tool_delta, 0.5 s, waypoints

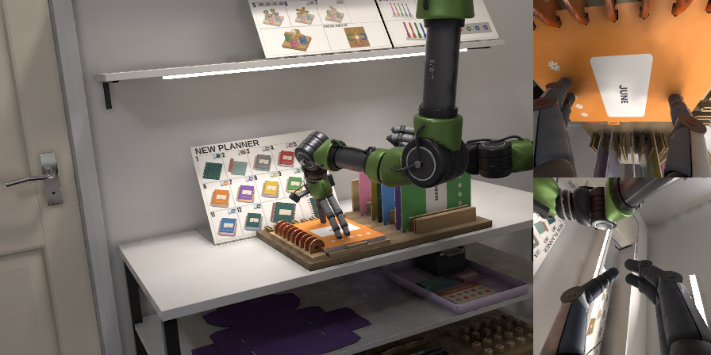R 297 223 1416, -90 -42 9, 16 -52 -84, 8, tips 0 -13 145, 12 12 147, -12 11 146. L 138 457 1492, 26 97 4, -24 2 97, 126, tips 0 76 145, 12 -76 146, -12 -74 146. Base. Camera 1295, -2 21 98, 100 8 0

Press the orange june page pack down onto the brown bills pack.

R392470469481532471500t500500499i500500500m500500500 L492500503500499500500t500498500i500506503m500501500 B500500500
